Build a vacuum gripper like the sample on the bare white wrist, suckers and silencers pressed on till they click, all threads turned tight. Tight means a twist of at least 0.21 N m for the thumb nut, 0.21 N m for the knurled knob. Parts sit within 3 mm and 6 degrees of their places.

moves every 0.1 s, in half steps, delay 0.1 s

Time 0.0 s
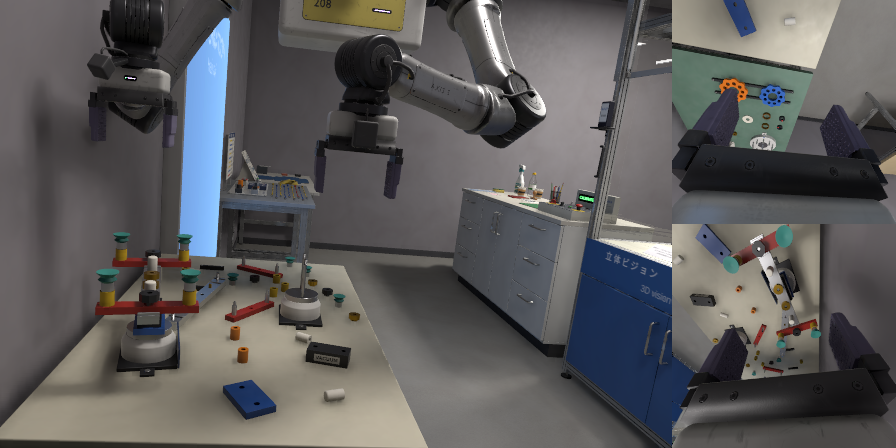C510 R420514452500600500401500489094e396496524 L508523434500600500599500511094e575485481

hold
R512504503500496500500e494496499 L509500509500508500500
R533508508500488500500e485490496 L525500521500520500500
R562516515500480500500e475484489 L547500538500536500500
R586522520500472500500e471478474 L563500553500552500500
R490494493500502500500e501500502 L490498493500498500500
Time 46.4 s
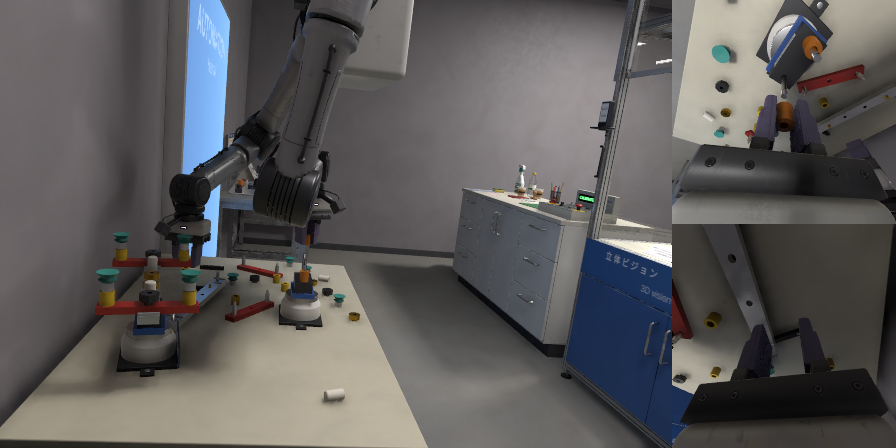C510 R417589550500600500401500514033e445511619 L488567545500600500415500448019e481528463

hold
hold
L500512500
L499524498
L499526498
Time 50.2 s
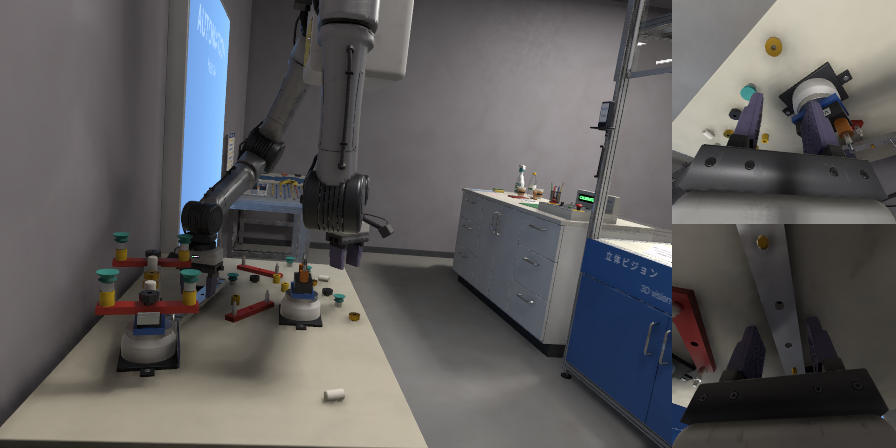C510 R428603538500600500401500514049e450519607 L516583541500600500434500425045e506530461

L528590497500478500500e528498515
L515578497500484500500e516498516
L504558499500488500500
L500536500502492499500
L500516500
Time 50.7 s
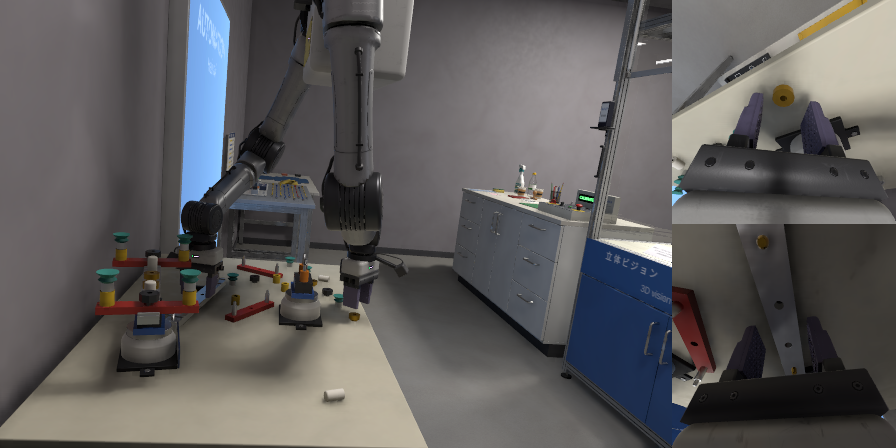C510 R427603538500600500401500514049e450519607 L522602540500600499447499415045e510529464

L500506500
hold
hold
hold
L497506500500490500500
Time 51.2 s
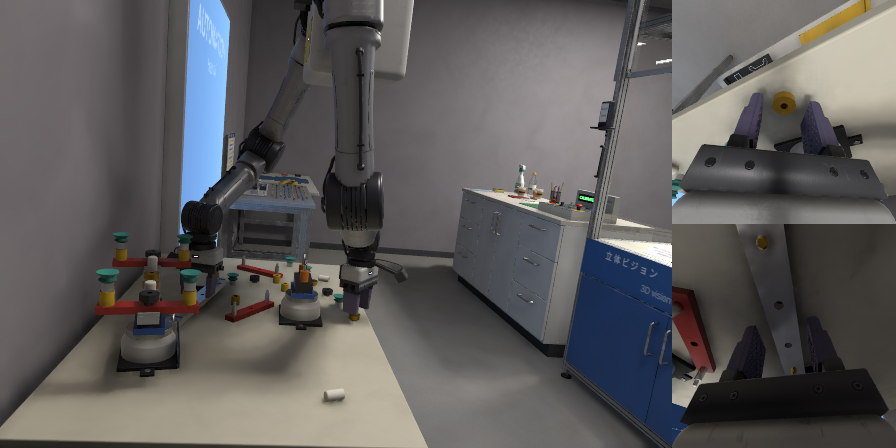C510 R427603538500600500401500514049e450519607 L522604540500600500448500415045e510529465

R500504500 L496512501500482500500
R500516500 L498518501500482500500
R500528500 L500522503500486500500
R501526502 L500518500
R500516503500500500460 L500512500500498500460
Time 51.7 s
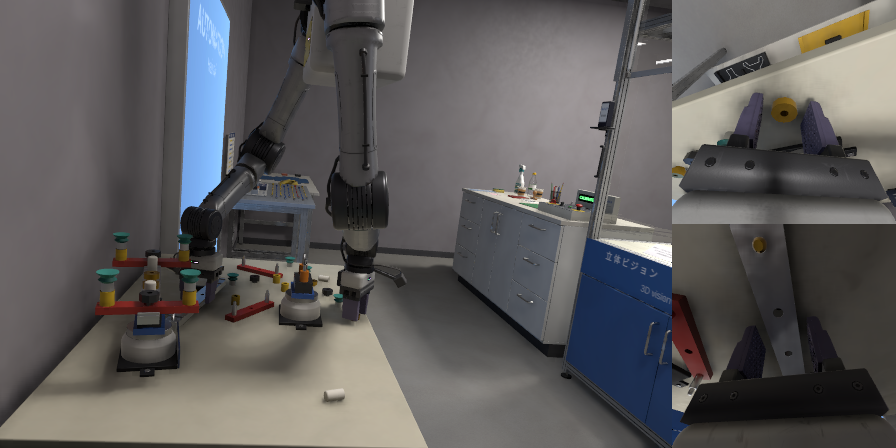C510 R427607538500600500401500514049e451519605 L521609541500600500459500409045e512529466

R500506500500498500460 L500506500500500500460
R500502500500500500460 L500502500500500500460
R500500500500500500500
R500500500500500500460 L500498500500500500460
hold
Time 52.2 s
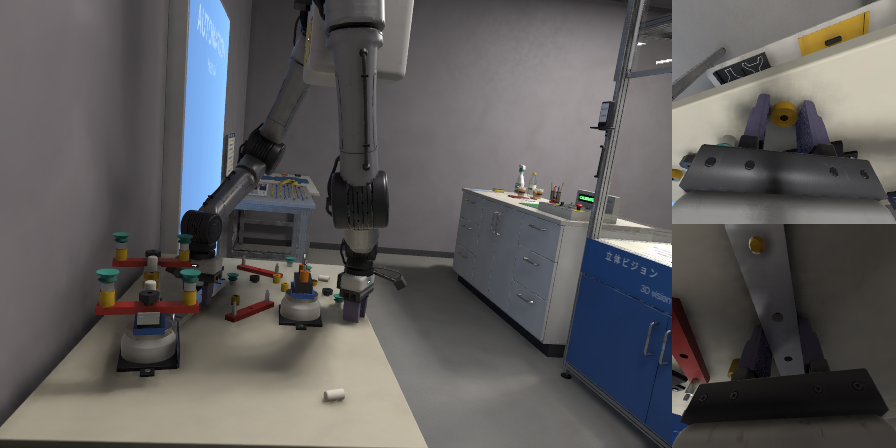C510 R427609538500600500401500514032e451520604 L521610540500600500460500408026e513529467

L500500500
hold
R500498500 L500498500
R500488500 L499488498
R504474499 L500474490500494500500
R526460499500496500500 L504460465500478500500e513496449
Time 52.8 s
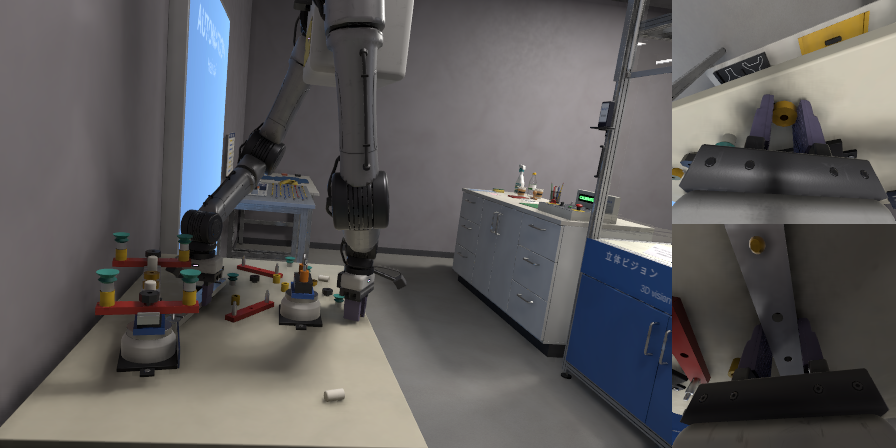C510 R428608539500600500401500514031e451520605 L521609540500600500460500409025e513529466

R551450496497492500500 L511450436500462500500e526492420
R571444496497490500500 L514444413498452501500e541482402
R580442495497488500500 L515442408498446501500e549472396
R583442495497488500500 L513442405500444503500e550464398
R584442497497488500500 L515444403498444501500e551456399
